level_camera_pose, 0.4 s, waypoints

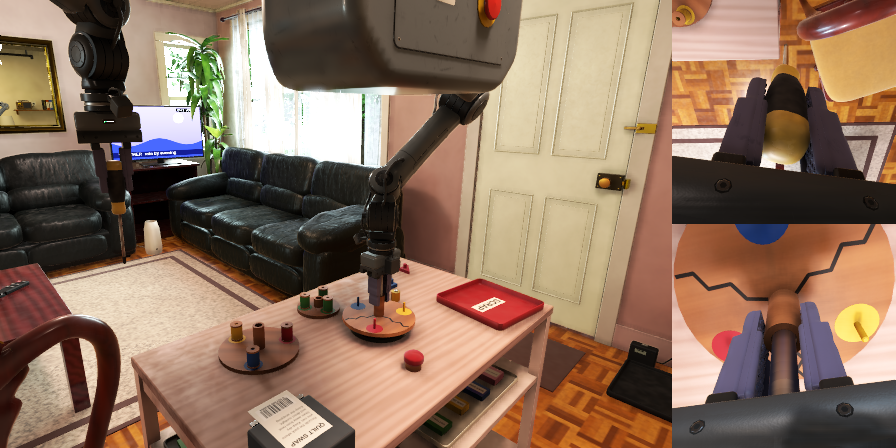R 110 446 935, 0 100 0, 72 0 69, 25. L -384 128 715, -1 100 0, -85 0 -53, 27. Base. Camera 1330, 0 27 96, 100 -1 0
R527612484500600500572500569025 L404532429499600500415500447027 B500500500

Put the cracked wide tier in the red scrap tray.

R527609484500600500572500569015 L404532429499600500415499447018
